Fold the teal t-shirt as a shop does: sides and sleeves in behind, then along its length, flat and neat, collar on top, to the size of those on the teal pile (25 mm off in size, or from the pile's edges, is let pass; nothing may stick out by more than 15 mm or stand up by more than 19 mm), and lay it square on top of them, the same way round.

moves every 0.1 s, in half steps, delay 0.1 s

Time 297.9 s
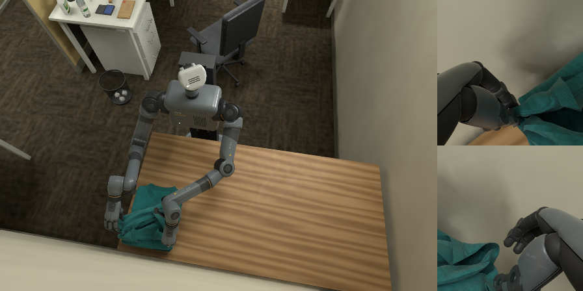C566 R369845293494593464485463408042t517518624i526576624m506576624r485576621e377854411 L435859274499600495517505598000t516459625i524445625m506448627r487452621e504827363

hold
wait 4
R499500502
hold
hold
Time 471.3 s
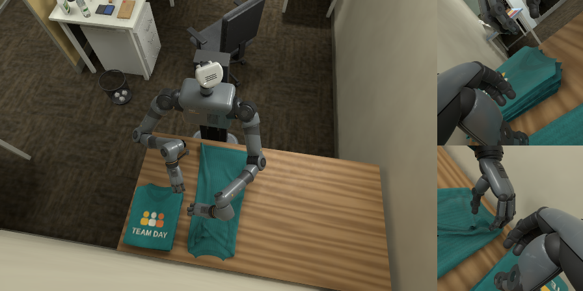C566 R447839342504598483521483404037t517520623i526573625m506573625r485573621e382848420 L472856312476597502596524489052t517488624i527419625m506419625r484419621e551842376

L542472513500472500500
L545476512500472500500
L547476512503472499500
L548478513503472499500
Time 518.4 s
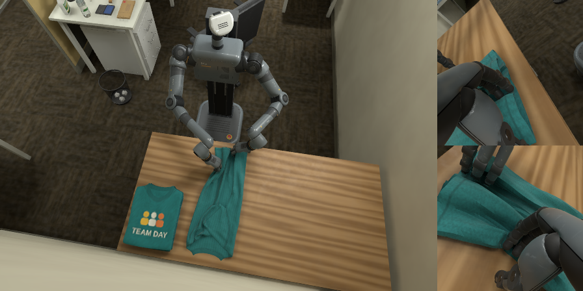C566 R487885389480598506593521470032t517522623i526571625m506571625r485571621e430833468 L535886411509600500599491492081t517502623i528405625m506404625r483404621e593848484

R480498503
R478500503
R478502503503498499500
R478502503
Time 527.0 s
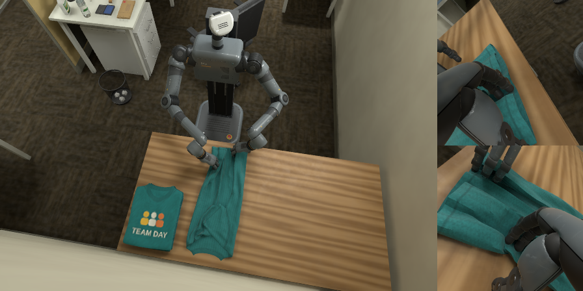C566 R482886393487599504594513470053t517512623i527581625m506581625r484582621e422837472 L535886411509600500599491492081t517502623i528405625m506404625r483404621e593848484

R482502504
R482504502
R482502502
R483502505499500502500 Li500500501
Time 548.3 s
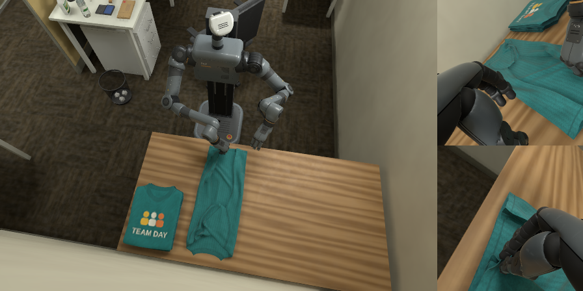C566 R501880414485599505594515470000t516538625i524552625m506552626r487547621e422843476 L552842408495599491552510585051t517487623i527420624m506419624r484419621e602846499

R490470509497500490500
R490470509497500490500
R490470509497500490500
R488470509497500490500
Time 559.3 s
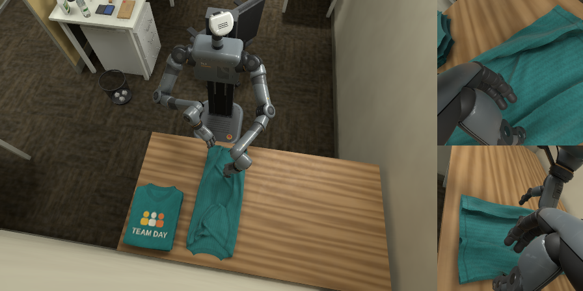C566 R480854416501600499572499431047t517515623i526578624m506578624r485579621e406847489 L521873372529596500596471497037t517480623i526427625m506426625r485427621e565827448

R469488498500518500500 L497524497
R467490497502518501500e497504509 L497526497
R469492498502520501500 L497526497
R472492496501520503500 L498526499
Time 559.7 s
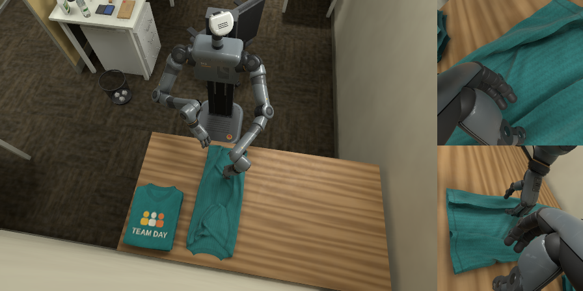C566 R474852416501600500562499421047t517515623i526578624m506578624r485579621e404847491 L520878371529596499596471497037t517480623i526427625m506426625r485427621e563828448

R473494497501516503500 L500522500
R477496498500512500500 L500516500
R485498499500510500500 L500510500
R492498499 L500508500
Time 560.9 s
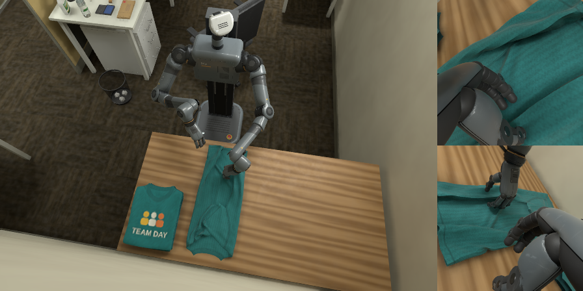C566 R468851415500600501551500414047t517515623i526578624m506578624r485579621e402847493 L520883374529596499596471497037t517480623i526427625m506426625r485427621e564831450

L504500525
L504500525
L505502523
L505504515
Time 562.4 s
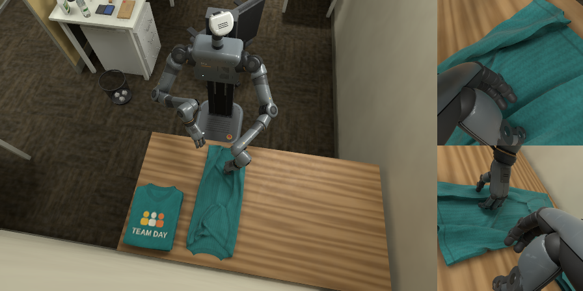C566 R468851415500600500551500414047t517515623i526578624m506578624r485579621e402847493 L522885381529596499596471497037t517480623i526427625m506426625r485427621e571836455

L502510501
L502498501500500500500
hold
hold
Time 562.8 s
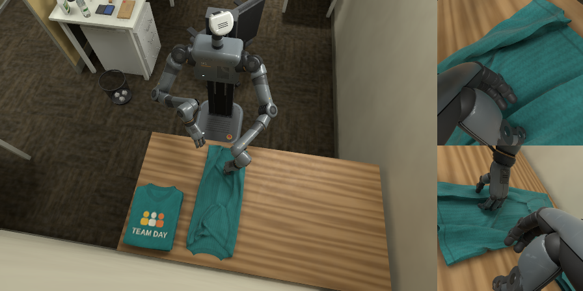C566 R467851415500600500551500414047t517515623i526578624m506578624r485579621e402847493 L522885381529596499596471497036t517480623i526427625m506427624r485427621e571836455

hold
hold
hold
L502502501500500506500
L504502499500500513500
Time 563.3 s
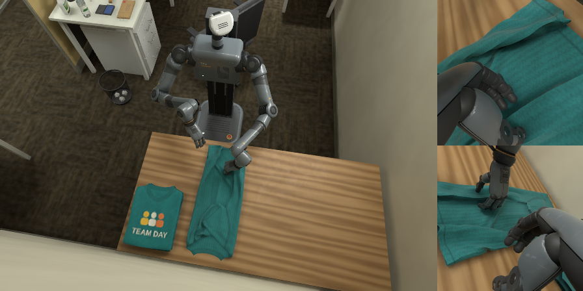C566 R468851415500600500551500414047t517515623i526578624m506578624r485579621e402847493 L522885381529596499596471497037t517480623i526427625m506427624r485427621e571836455

L504502499501500515500
L504502499501500515500
L504502499501500515500
L504502499501500515500
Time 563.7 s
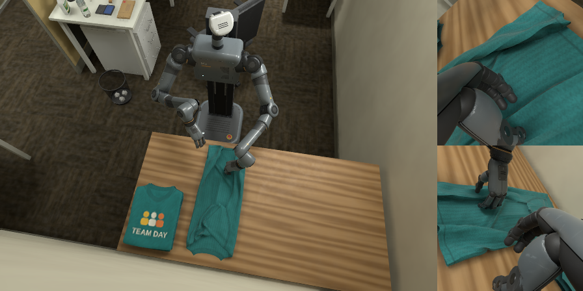C566 R468851415500600500551500414047t517515623i526578624m506578624r485579621e402847493 L523886381519598499598481497037t517480623i526427625m506427624r485427621e573837457

hold
hold
L500500500
Lt500500501
hold
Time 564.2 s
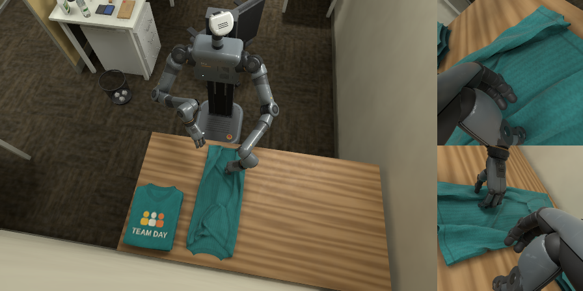C566 R468851415500600500551500414047t517515623i526578624m506578624r485579621e402847493 L523886381512599500599488496037t517480624i526427625m506427624r485427621e574838458

hold
L500500500499500502500t500495500i500505500m500505500r500505500
L500502500t500494500
Lt500494500i500505500m500505500r500505500
L502502501t500494500i500505500m500505500r500505500
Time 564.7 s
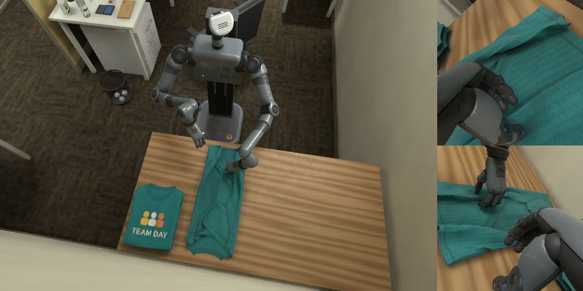C566 R468851415500600500551500414047t517515623i526578624m506578624r485579621e402847493 L523886381512599499599488496028t517475624i526431625m506431625r485431621e574838458

Lt500495500i500505500m500505500r500505500
Lt500494500i499506500m500505500r500505500
L502500501t500494500i499506500m500505500r500505500
L502502501499500502500t500494500i499506500m500505500r500505500
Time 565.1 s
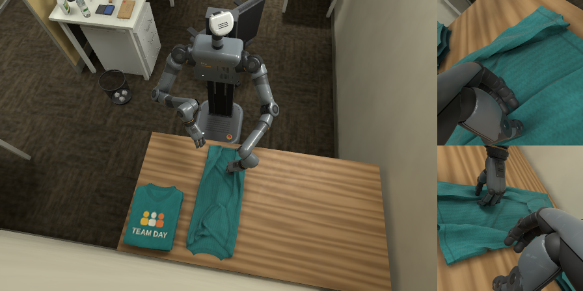C566 R468851415500600500551500414047t517515623i526578624m506578624r485579621e402847493 L523886381512599499599488496016t517469624i525437625m506437625r486437621e574838458

Lt500494500i499506500m500505500r500505500
Lt500494500i499506500m500505500r500505500
L503500499t500493499i499507499m500505500r500505500
Lt500493499i499507499m500505500r500505500
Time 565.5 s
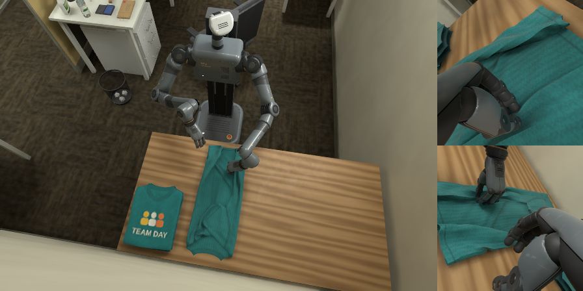C566 R468851415500600500551500414047t517515623i526578624m506578624r485579621e402847493 L523887381511599499599489496003t517463624i524444625m506443625r487443621e574839459

Lt500493499i499506499m500506499r500505500
L502502501501498503500t500495500i499507499m500506500r500505500
Lt500497499i500503499m500506499r500505500
L500502500500500500500t501489497i499507498m500503499
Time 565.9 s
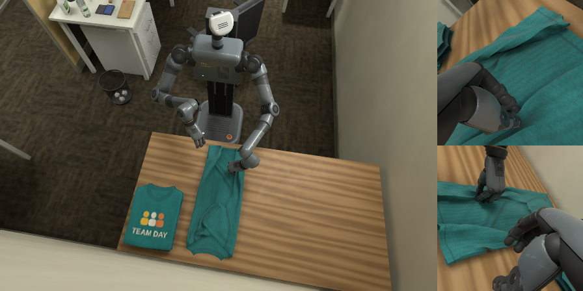C566 R468851415500600500551500414047t517515623i526578624m506578624r485579621e402847493 L524887381510600500599490497000t516462625i524447626m506447626r487449621e574839459

L500502500t503474491i499513495m500507496
Lt505462483i498519491m500510494
Lt506459480i498523489m500511493
Li498523489
hold
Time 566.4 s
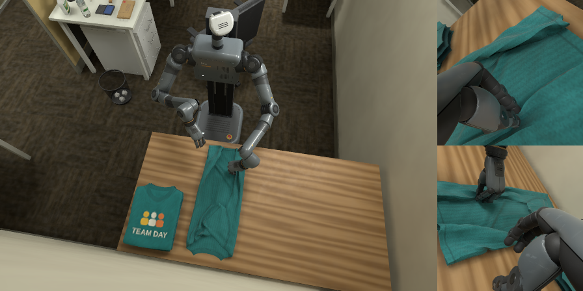C566 R468851415500600500551500414047t517515623i526578624m506578624r485579621e402847493 L524887381510599499599490497000t515460625i524447626m506448625r487452621e575839459

Lm500512494
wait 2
L500498500
L503494499
L503486499
L503478499501500503500
L502474501501500504500
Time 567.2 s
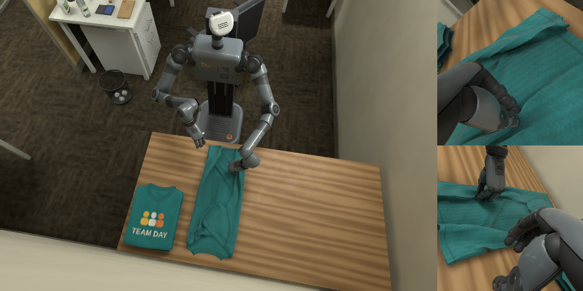C566 R468851415500600501551500414047t517515623i526578624m506578624r485579621e402847493 L524885381510599499599490497000t515460625i524447626m506448625r487452621e575838459

L502472501501500504500
L501474503501500504500
L499474502500500506500
L497476503499500508500
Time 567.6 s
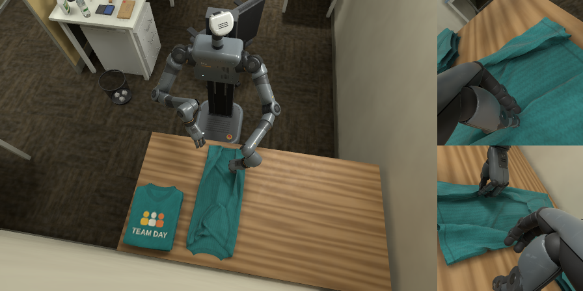C566 R468851415500600501551500414047t517515623i526578624m506578624r485579621e402847493 L524879381507600500600493497000t515460625i524447626m506448625r487452621e576837459

L493476502501500509500
L492482504502500507500
L495488502501500504500
hold
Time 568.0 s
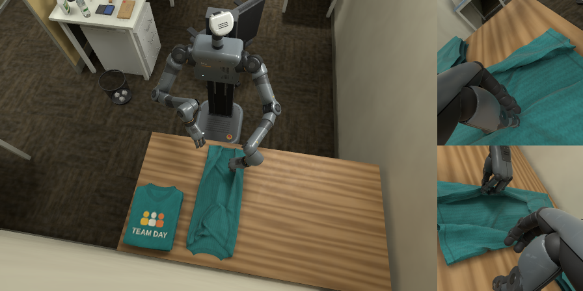C566 R468851415500600501551500414047t517515623i526578624m506578624r485579621e402847493 L523875381501600500600499497000t515460625i524447626m506448625r487452621e577837459

hold
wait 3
L497500501
L493502502
L489506502
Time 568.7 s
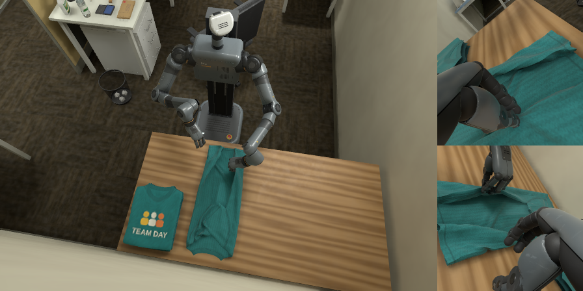C566 R468851415500600501551500414047t517515623i526578624m506578624r485579621e402847493 L523874382500600500600500497000t515460625i524447626m506448625r487452621e577837459

L487508502
L484510503499500502500
L482512504
L483516505
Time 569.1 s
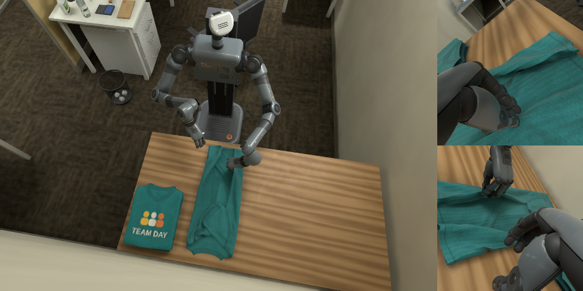C566 R468851415500600501551500414047t517515623i526578624m506578624r485579621e402847493 L520876382500600500600500497000t515460625i524447626m506448625r487452621e576838459

L484516503
L484518503
L486520504
L490520503
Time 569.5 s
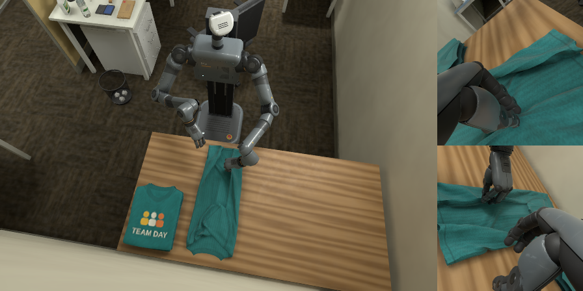C566 R468851415500600501551500414047t517515623i526578624m506578624r485579621e402847493 L516880383500600500600500497000t515460625i524447626m506448625r487452621e574840459

L496520501
L502520501
L506516500
L506510500
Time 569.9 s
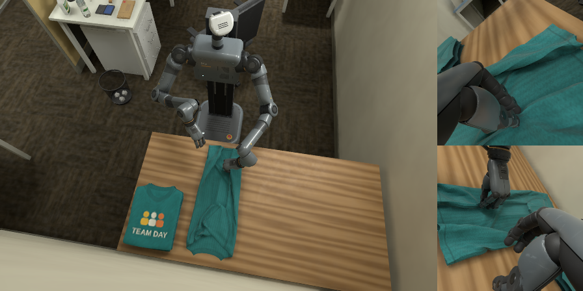C566 R468851415500600500551500414047t517515623i526578624m506578624r485579621e402847493 L515884383500600500600500497000t515460625i524447626m506448625r487452621e573841460

L504506499
L503504499
hold
hold
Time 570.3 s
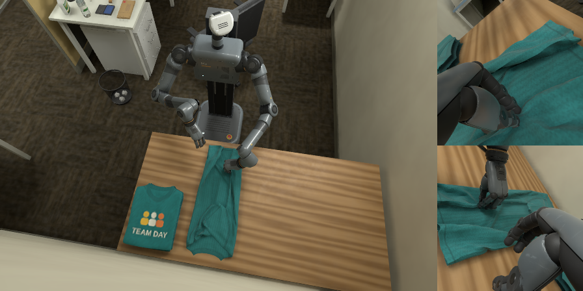C566 R468851415500600500551500414047t517515623i526578624m506578624r485579621e402847493 L516886383499600500600501497000t515460625i524448626m506448625r487452621e573841460

Lt507462482m500511494
L499500502501500498500t505474488i499513494m500504496r500494501
L497500501t503499497i500495499m500490499r499487501
L498500499499500497500t502517499i501484500m500487499r498476502
L498502499t502521500i502481499m500483500r499484499
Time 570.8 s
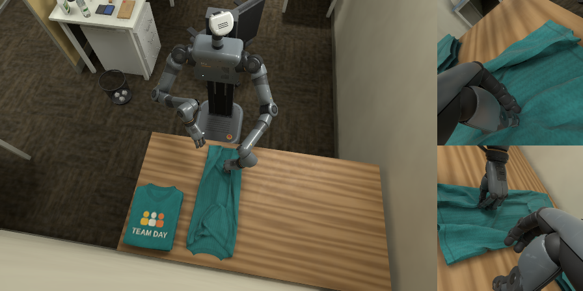C566 R468851415500600500551500414047t517515623i526578624m506578624r485579621e402847493 L516886383500600500600500497000t515459624i524446625m506444624r487446622e573841460

L497502501501500498500t501519500r499490499
L497500501501500498500t500507500i501494499m500494500r500497498
Li500499500
L497500501499500497500
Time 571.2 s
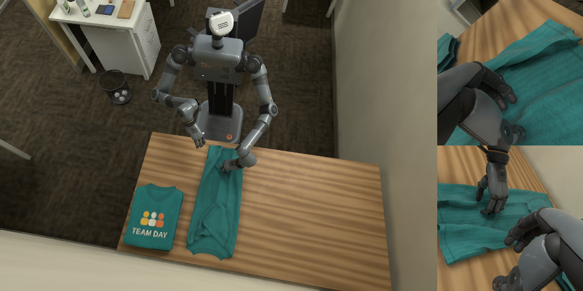C566 R468851415500600501551500414047t517515623i526578624m506578624r485579621e402847493 L515886383502600500600498497035t517479623i526428624m506428624r485429621e573841460

hold
L500500500501500498500
hold
hold
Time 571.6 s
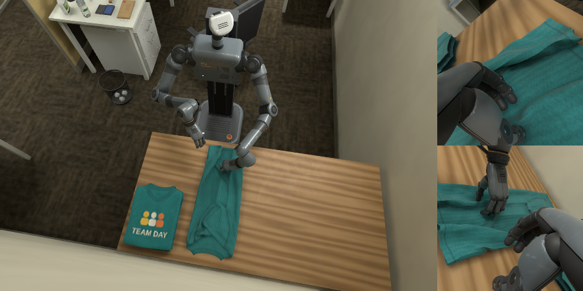C566 R468851415500600500551500414047t517515623i526578624m506578624r485579621e402847493 L515886383503600500600497497034t517479624i526428625m506428624r485429621e572841460

Rt500498500i500503500m500503500r500502500 L500494500t500503500i500497500m500497500r500496500
R500498500500502500500 L500486500499500502500t500508500i501492500m500492500r499491500
Ri500502500r500502500 L502474501499498504500t500509500i501492500m500492500r499491500
R501496498498504499500 L504466501501496504500t500506500m500494500
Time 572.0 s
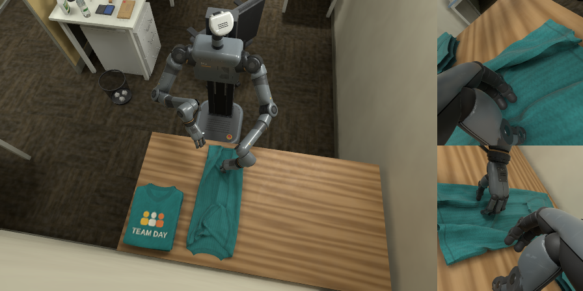C566 R468851415500600501550500414051t517514623i527580624m506581624r484580621e402847492 L515885383503600500600497497041t517482624i526425625m506425624r485424621e573841459

R499496497498506499500 L508458503501494504500
R499496497498506499500 L509456503501494504500
R499494497498506499500 L509456503501492504500
R499494497498506499500 L512458502501488504500
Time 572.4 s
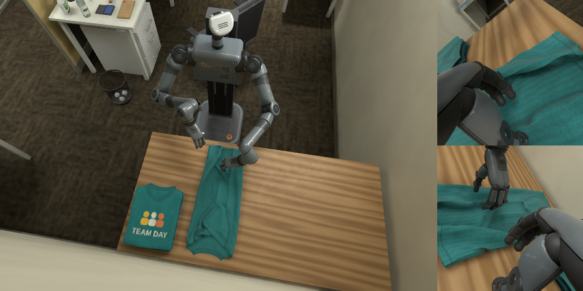C566 R467850415501600499547499412052t517513623i527581624m506581624r484581621e403848492 L516876383500600500600500501052t517487624i527420625m506419624r484419621e576840460

R499494497498506499500 L513458505501486504500
R501494498498508499500 L515460505499486504500
R501494498498508499500 L519460507499486504500
R499494496496506499500 L519460507501484504500
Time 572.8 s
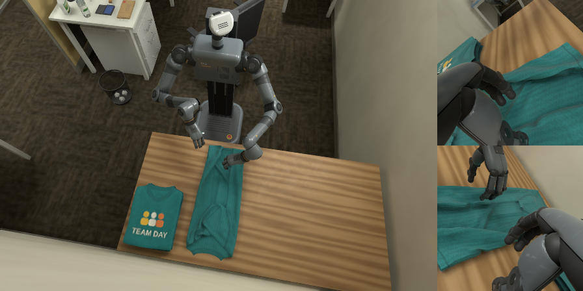C566 R467848414501600498543498410052t517513623i527581624m506581624r484581621e403848492 L519867384497600499599503510052t517487624i527420625m506419624r484419621e580839463

R499494496496506499500 L521462507501482503500
R499496497498508499500 L523464508499482502500
R499496497498506499500 L525464509499480504500
R499494497498506499500 L526466509501478504500
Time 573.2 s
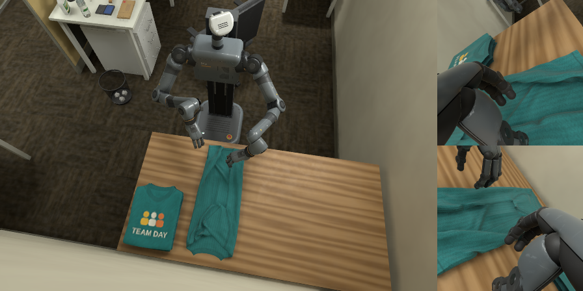C566 R467847413502600496538495407052t517513623i527581624m506581624r484581621e403848492 L524859386495600498597506523052t517487624i527420625m506419624r484419621e585839466

R499494497498508499500 L528468510501478503500
R501494498498508499500 L528470510499476502500
R499494497498506499500 L530472511499474502500
R499494497498506499500 L534472512499472502500
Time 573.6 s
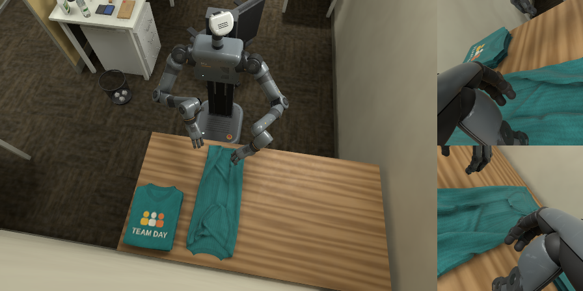C566 R467846412502600494533494406052t517513623i527581624m506581624r484581621e404848492 L529852388493600496592508539052t517487624i527420625m506419624r484419621e591839471

R499494497497506501500 L536476513499472502500
R501494496497506501500 L535478515499472502500
R499494496498508499500 L537482515500470500500
R499496497498508499500 L540484514500468500500
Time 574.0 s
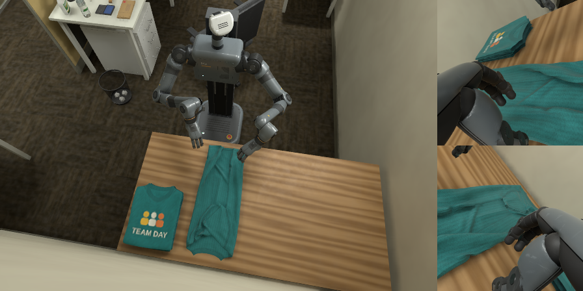C566 R467845412502600493528492404052t517513623i527581624m506581624r484581621e405848491 L537846391492599494581510558052t517487624i527420625m506419624r484419621e596840478

R499494497496506499500 L541488515500466500500
R499494497496506499500 L540490514500466500500
R499496497498506499500 L535494515500470500500
R501496498 L528496512500476500500
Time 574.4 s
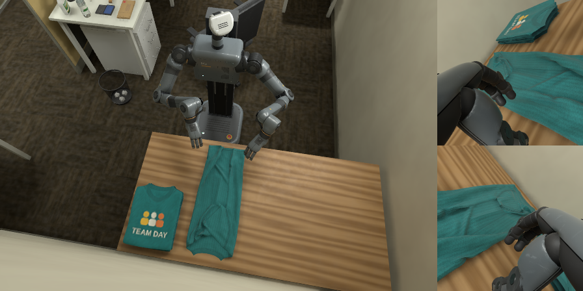C566 R467844411503600490523490403052t517513623i527581624m506581624r484581621e405848491 L545843394493599492564510576052t517487624i527420625m506419624r484419621e601841485

R501498498500502500500 L519498507500484500500
R500498500500502500500 L511500504500492500500
L506500502501496498500
R500500500
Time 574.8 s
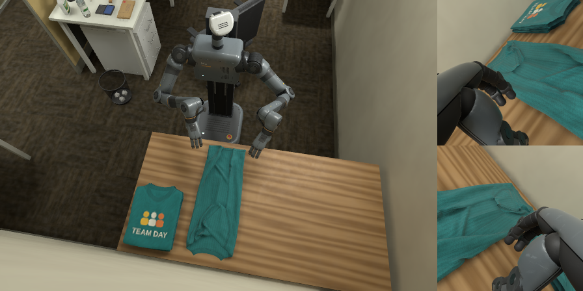C566 R467843410502599490521490403052t517513623i527581624m506581624r484581621e406848490 L550843396494599491553511584052t517487624i527420625m506419624r484419621e602842490

L500500500500500500500
hold
Rt500503500i500497500m500498500r500497500
R501502496500496500500t500506500i500495500m500495500r500495500
